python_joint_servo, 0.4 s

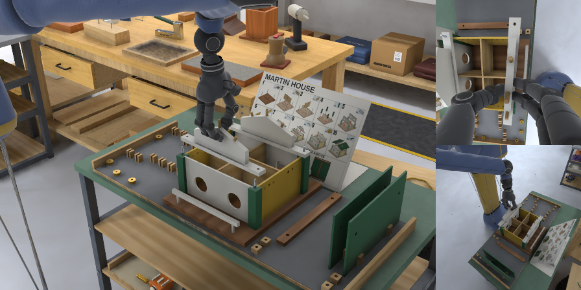R joints 105 57 -121 123 -69 -8 -29, 631 -348 290, 9 -1 -100, -100 -4 -9, 8, tips 0 -15 174, 15 16 178, -15 16 178. Torso joints 885. Base. Camera -241 -1312 968, 58 65 -49, 73 -68 -3
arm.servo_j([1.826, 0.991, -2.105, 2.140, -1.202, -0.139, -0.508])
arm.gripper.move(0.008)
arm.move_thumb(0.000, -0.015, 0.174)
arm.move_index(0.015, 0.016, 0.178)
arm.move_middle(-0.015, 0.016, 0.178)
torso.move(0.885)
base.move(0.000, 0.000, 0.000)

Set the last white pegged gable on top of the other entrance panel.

arm.servo_j([1.799, 0.985, -2.106, 2.143, -1.177, -0.149, -0.550])
arm.gripper.move(0.000)
arm.move_thumb(0.000, 0.009, 0.163)
arm.move_index(0.015, -0.009, 0.165)
arm.move_middle(-0.015, -0.012, 0.164)
